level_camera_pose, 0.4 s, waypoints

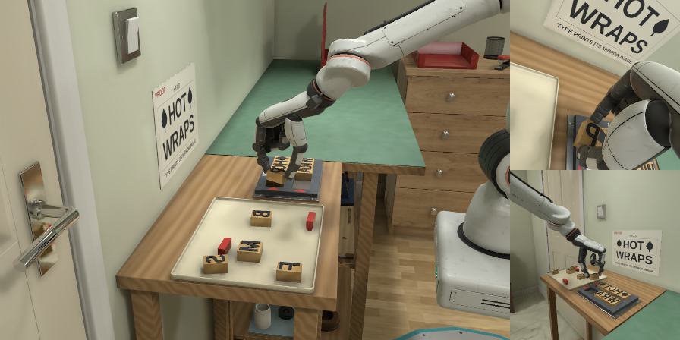R 49 447 1049, -4 100 4, -84 -5 54, 22, tips 21 36 176, 21 95 178, 9 64 89, -14 61 79, -31 59 72. Base. Camera 1320, 0 39 92, 100 1 0
R512612512496600504416495554022t500500500i500500500m500500500r500500500l500500500 B500500500

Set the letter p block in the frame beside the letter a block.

R521612521494600503406493534007t501508498i501492498l501500501
